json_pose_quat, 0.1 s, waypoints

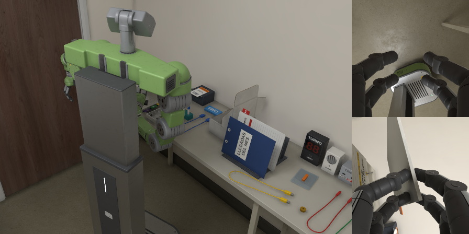R 490 299 156, 88 43 19, -11 -20 97, 0, tips 18 -6 145, 18 9 146, -18 9 146, -18 -6 145. L 235 623 105, 0 0 -100, 90 -44 0, 33, tips 18 25 147, 18 -25 147, -18 -25 147, -18 25 147. Base. Camera -986 -889 1198, 70 45 -55, 55 -83 2
{"right": {"position": [0.490, 0.299, 0.156], "rotation": [0.367, 0.372, 0.518, 0.678], "gripper": 0.000, "thumb": [0.018, -0.006, 0.145], "index": [0.018, 0.009, 0.146], "middle": [-0.018, 0.009, 0.146], "ring": [-0.018, -0.006, 0.145]}, "left": {"position": [0.235, 0.623, 0.105], "rotation": [0.000, -0.849, -0.529, 0.001], "gripper": 0.033, "thumb": [0.018, 0.025, 0.147], "index": [0.018, -0.025, 0.147], "middle": [-0.018, -0.025, 0.147], "ring": [-0.018, 0.025, 0.147]}, "base": [0.000, 0.000, 0.000]}

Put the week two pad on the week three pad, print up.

{"right": {"position": [0.489, 0.300, 0.140], "rotation": [0.369, 0.374, 0.515, 0.678], "thumb": [0.018, 0.012, 0.136], "index": [0.018, -0.031, 0.115], "middle": [-0.018, -0.030, 0.115], "ring": [-0.018, 0.026, 0.125]}, "left": {"position": [0.234, 0.622, 0.106], "gripper": 0.034}, "base": [0.000, 0.001, 0.000]}
